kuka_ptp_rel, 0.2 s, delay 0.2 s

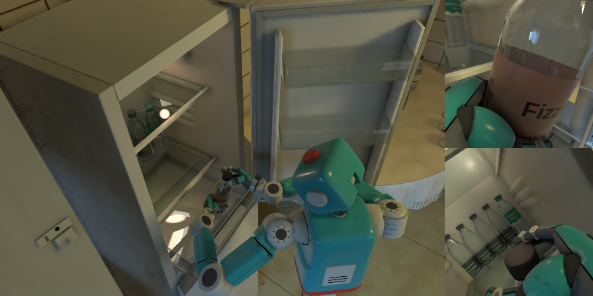R joints 79 -14 -97 86 -24 -45 -167, 281 279 1264, -8 99 8, 100 7 4, 47, tips 10 2 82, 16 59 83, 4 60 82, -6 27 43, -14 26 39. L joints -43 50 39 112 110 -30 8, 288 300 1134, 45 -72 -53, -88 -44 -15, 46, tips 10 -3 82, 12 -61 83, 2 -57 84, -9 -59 81, -19 -60 72. Torso joints 553. Camera -506 291 2143, 73 -1 -69, -8 -99 -7

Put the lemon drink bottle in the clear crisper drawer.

R: PTP_REL {A1 0.14, A2 -0.03, A3 -0.02, A4 0.38, A5 0.22, A6 -0.38, A7 -0.17}
R: GRIP(48.0)
L: PTP_REL {A1 0.64, A2 1.18, A3 -0.36, A4 -1.15, A5 0.91, A6 -2.28, A7 -0.43}
L: GRIP(31.3)
